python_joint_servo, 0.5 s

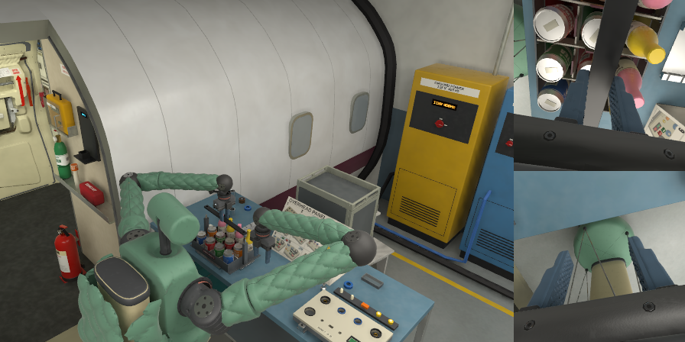R joints 126 38 -111 135 112 -73 88, 500 -64 240, 0 0 -100, 0 -100 0, 60. L joints 94 67 -84 125 96 -97 146, 618 325 202, 1 0 -100, 100 -5 1, 23. Torso joints 663. Base. Camera -604 -1103 1447, 63 62 -46, 71 -70 3
right.servo_j([2.204, 0.657, -1.941, 2.352, 1.953, -1.268, 1.540])
right.gripper.move(0.060)
left.servo_j([1.637, 1.166, -1.469, 2.178, 1.671, -1.687, 2.540])
left.gripper.move(0.023)
torso.move(0.663)
base.move(0.000, 0.000, 0.000)

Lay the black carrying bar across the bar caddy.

left.servo_j([1.623, 1.158, -1.472, 2.199, 1.666, -1.672, 2.623])
left.gripper.move(0.014)
